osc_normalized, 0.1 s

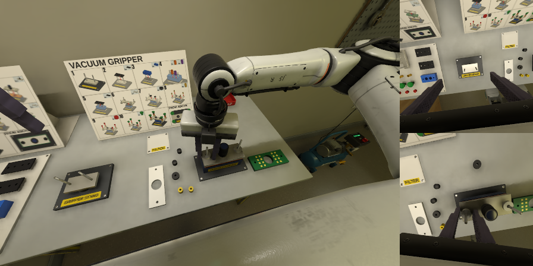R 347 -93 907, 0 0 -100, -33 -94 0, 35. L 401 331 1083, 0 0 -100, 0 -100 0, 128. Base. Head -14 51. Camera 144 -19 1283, 61 -15 -78, -24 -97 0

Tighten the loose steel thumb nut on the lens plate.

[0.000, 0.000, 0.000, 0.000, 0.001, 0.337, 0.46, 0.000, 0.000, 0.000, 0.000, 0.000, 0.000, -1.00, 0.000, 0.000, 0.000, 0.000, 0.000]
